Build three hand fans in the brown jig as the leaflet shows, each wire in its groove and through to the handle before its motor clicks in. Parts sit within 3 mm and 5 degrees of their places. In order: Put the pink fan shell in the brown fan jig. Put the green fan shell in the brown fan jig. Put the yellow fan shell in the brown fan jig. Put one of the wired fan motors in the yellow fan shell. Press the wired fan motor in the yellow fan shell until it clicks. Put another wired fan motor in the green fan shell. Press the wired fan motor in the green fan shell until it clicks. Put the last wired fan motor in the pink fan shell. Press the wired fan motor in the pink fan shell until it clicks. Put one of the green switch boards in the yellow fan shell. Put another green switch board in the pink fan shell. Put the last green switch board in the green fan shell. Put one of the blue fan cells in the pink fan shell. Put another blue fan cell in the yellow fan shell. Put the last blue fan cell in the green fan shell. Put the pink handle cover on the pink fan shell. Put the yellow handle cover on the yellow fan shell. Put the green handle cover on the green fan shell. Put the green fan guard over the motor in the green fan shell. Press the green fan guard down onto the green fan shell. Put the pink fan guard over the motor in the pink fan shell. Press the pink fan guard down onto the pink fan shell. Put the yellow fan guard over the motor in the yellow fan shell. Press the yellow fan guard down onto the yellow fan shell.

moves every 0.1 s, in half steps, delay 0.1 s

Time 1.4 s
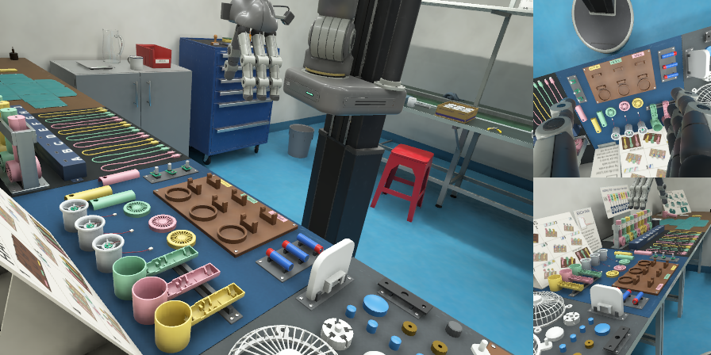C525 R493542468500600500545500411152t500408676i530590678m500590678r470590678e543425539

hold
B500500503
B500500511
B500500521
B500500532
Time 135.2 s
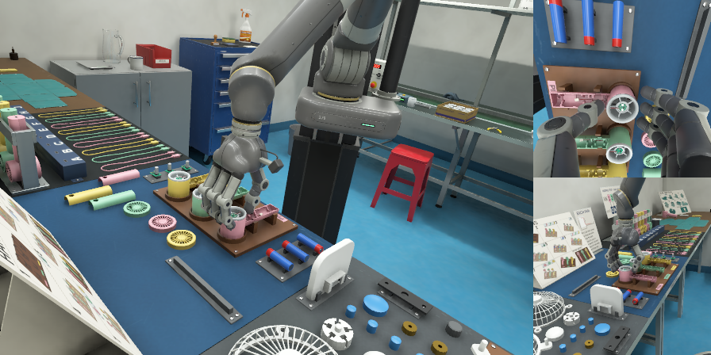C525 R497607436498600496430496429060t500458676i530539678m500541678r470539678e559464464

R500472500502500499500
R496472500505500497500r500501500
R491482500507500497500
R493492499
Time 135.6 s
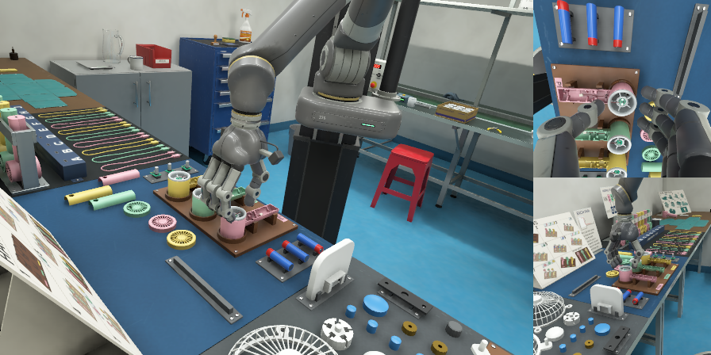C525 R496602436499600498430498429059t500458676i530540678m500540678r470540678e560463466

hold
hold
hold
Rt500504500i500496500m500496500r500496500
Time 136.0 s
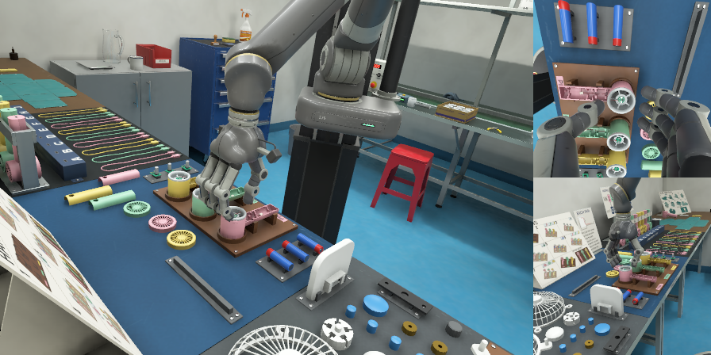C525 R496601436500600500430500429059t500458676i530540678m500540678r470540678e560463466

Rt500512500i500489500m500488500r500489500
Rt500512500i500489500r500489500
Rt500511500i500489500m500489500r500489500
Rt500509497i500496499m500496499r500496499
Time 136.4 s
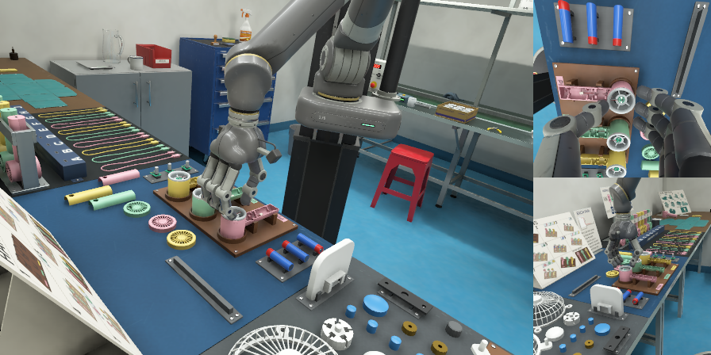C525 R496601436500600500430500429040t500467676i530530678m500530678r470531678e560463465

Rt500503500i500498500m500498500r500498500
Rt500508498i500497499m500497499r500497499
Rt500518494i500491498m500491498r500491498
Rt500502500i500499500m500499500r500499500
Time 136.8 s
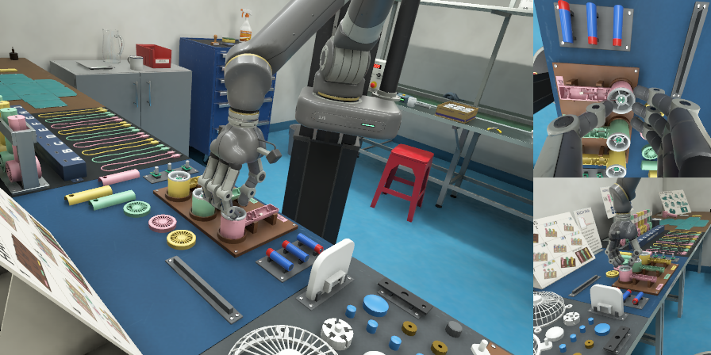C525 R496601436500600500430500429029t500474675i530526677m500526677r470526677e560463465

Rt500509497i500495499m500495499r500495499
Rt500490504i500504502m500503502r500503502
hold
hold
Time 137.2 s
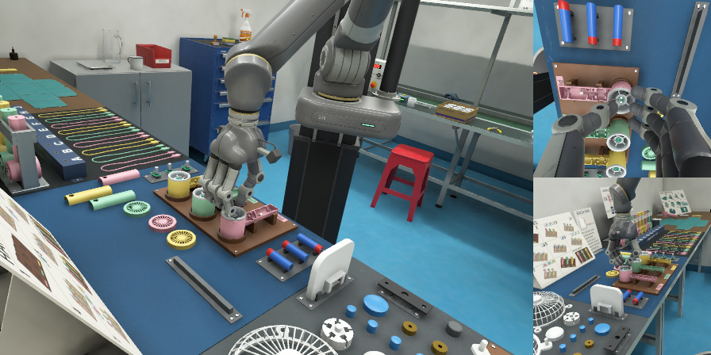C525 R496601436500600500430500429020t500479674i530523677m500523677r470523677e560463465

R500506500
R500514500m500501500r500501500
R500518500
R500518500t500499500
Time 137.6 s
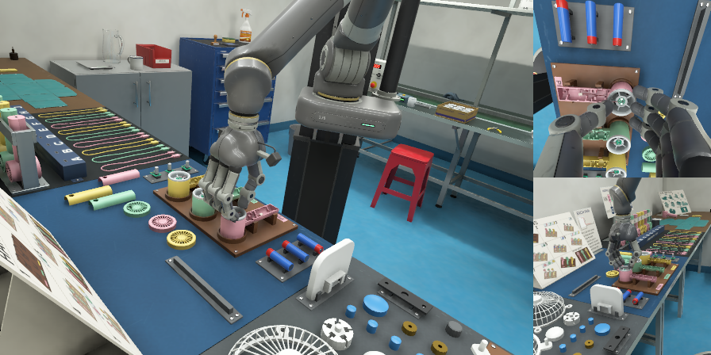C525 R495603436500600500430499429028t500473676i530526678m500525678r470525678e560464465

R501522502
R501526502m500502501
R501526502m500503502
R501522502m500503503
R501510502i500499500m500505503r500499500
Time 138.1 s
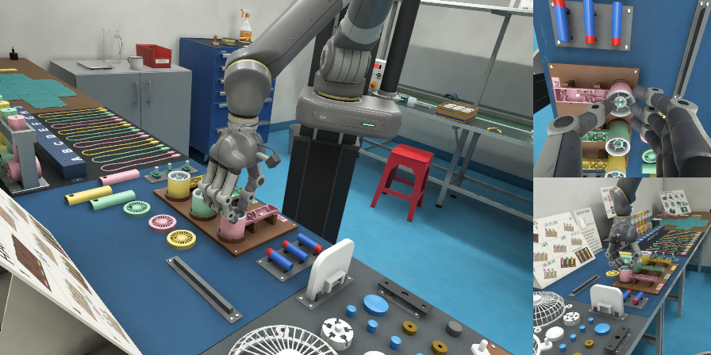C525 R495604436499600499430499429029t500472675i530526678m500524676r470526678e559464464

R501494502502500499500t500505499i500497499m500502502r500497499
R501482502t500509498i500495499m500500501r500495499
R500474500t500499500i500501500m500500501r500501500
R500482500t500497501
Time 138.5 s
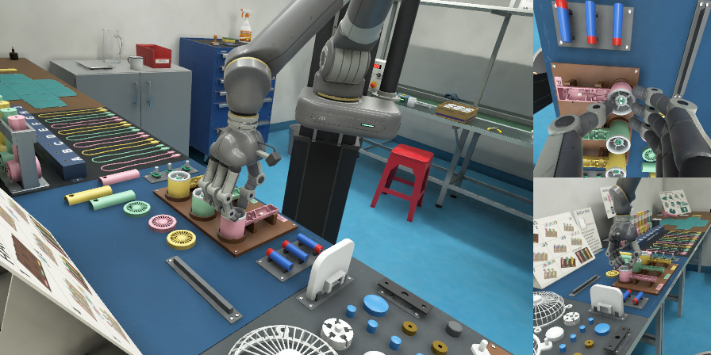C525 R496602436500600500430500429027t500475675i530523678m500526678r470523677e559463465

hold
hold
hold
Rm500501500
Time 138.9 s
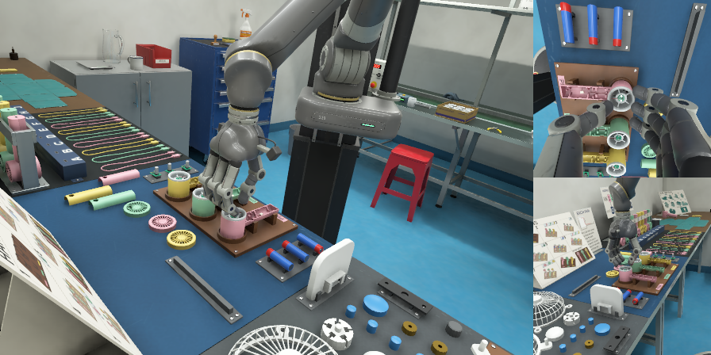C525 R495600436500600500430500429029t500473676i530525678m500525678r470525678e560462466

Rt500490504i500513503m500509503r500515504
Rt500469507i500540506m500530506r500542505
Rt500449504i500572495m500551503r500575493
Rt500445497i500576483m500555497r500581478
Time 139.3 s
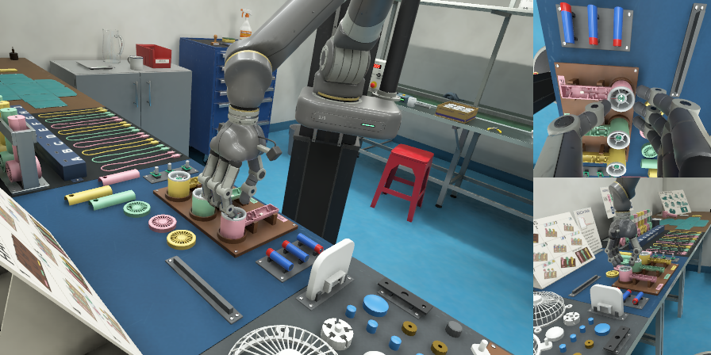C525 R496600436500600500430500429047t500464679i530538682m500535682r470539682e560462466

Rt500459494i500554481m500539494r500561474
Ri500527486r500527485
Rt500489496i500515489r500513490
Rt500494498i500512491m500502499r500505496
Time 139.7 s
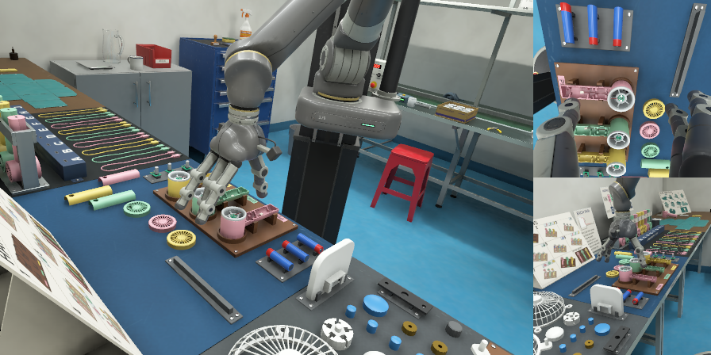C525 R496600436500600500430500429152t500412678i530613666m500588679r470620661e560462466

R499498503t500501498m500497499
R492498517t500510499m500489499
R483498534501500502500
R471496557503500503500t500510499m500489499
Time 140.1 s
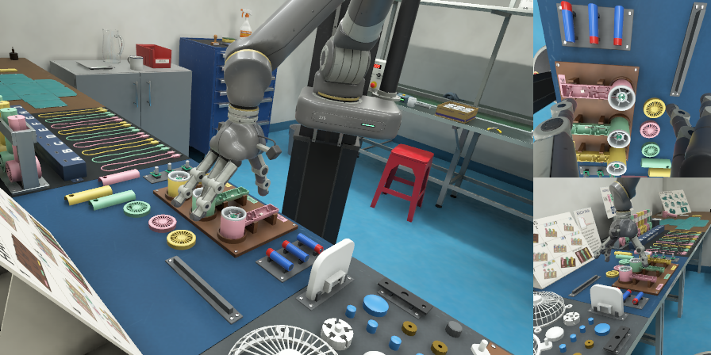C525 R495599437500600500430500429150t500412677i530624657m500585679r470625657e559462467

R463494572503500503500t500509500m500489500
R461494582503500503500t500508500m500488500e479486516
R458494586504502505500t500507500m500487500
R458496586504500505500t500506500m500488500
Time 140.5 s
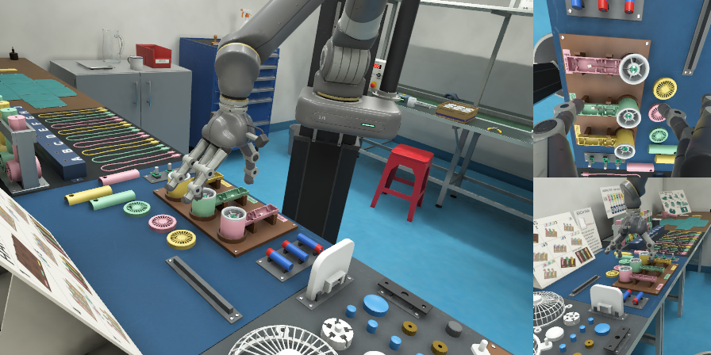C525 R487598453498600502430500429124t500424676i530624657m500571678r470625657e555458471

R456498586506500504500t500506499m500488500
R457500588506502504500t500507499m500487500
R458500586504500505500t500508499m500488500
R458498586504500505500t500509500m500488500
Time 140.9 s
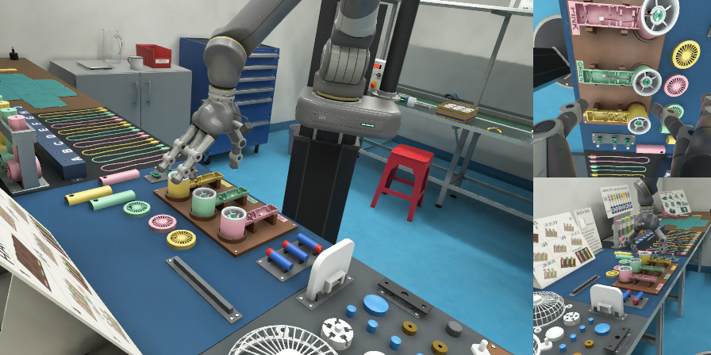C525 R478598472495600505430500429102t500431676i530624657m500556678r470625657e548456475

R457500588506500504500t500510500m500488500
R456500586504500505500t500510500m500488500
R458500586504502505500t500510500m500488500e462500513
R459502587505502506500t500510500m500488500
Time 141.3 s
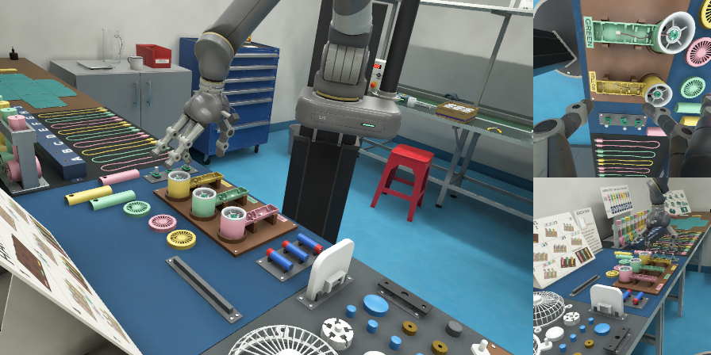C525 R468598491492599508430500429078t500441676i530624657m500542678r470625657e538454480

R459506583505500506500t500511500m500488500
R464520574504500505500t500512500m500488500
R470536563t500512500m500495500
R477536541503500501500t500512500m500495500
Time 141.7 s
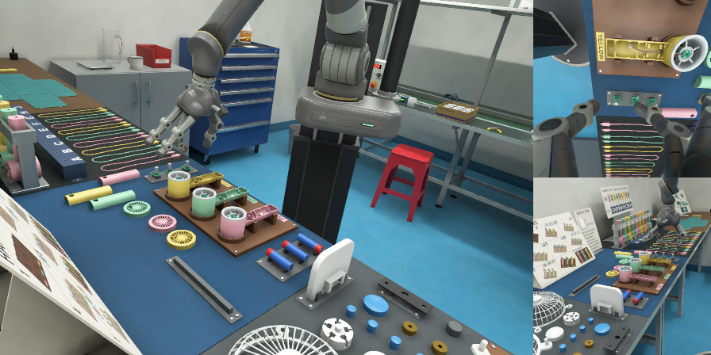C525 R460600510488599511429500429053t500452676i530624657m500529678r470625657e527455484

R489526523t500512500m500497500
R498514510t500512500
Rt500512500
R500500500t500503499m500494498
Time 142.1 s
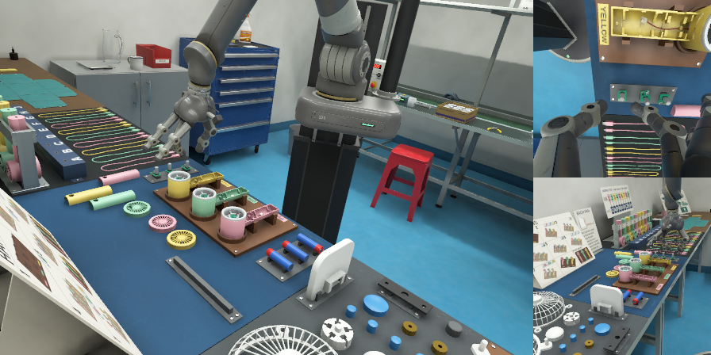C525 R457606516488599512429500429035t500465676i530624657m500524678r470625657e519458486

Rt500513496i500495504m500477491r500497503
Rt500502500i500501500m500499500r500499500
Rt500512497i500497503m500487495r500498502
Rt500500502i500503498m500513505r500502498
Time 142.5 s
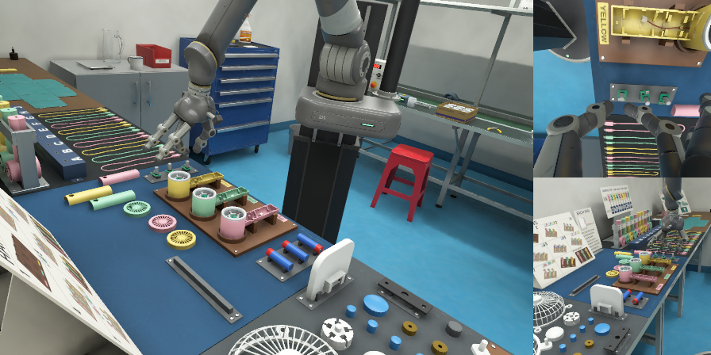C525 R457606517488599512429500429011t500475674i530622659m500510673r470623659e518458486

hold
hold
Rt500498501r500502498
hold
